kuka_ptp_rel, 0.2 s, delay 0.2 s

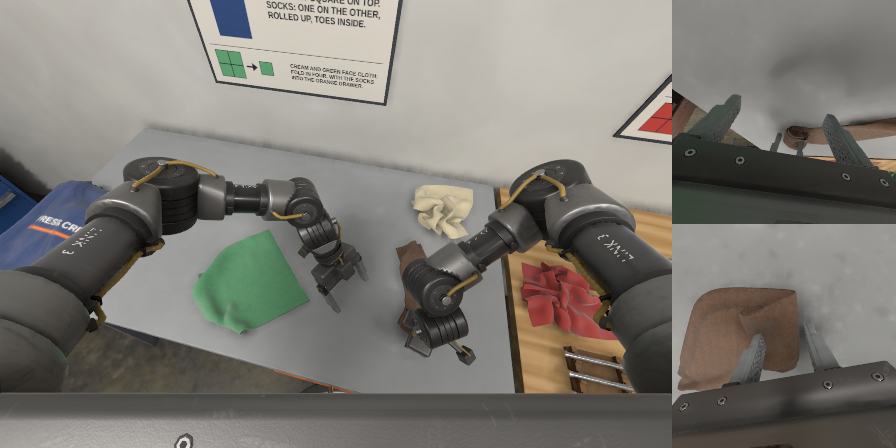R joints 71 16 -131 123 -68 -50 137, 316 -200 844, 20 -7 -98, -86 47 -21, 47. L joints 70 7 -107 81 -52 8 31, 401 -36 878, -33 -38 -86, 74 -67 1, 100. Torso joints 876. Base. Head 0 54. Camera 123 0 1562, 58 0 -81, 0 -100 0

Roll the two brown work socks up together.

R: PTP_REL {A1 -0.23, A2 0.22, A3 0.05, A4 -0.41, A5 0.44, A6 -0.08, A7 -0.78}
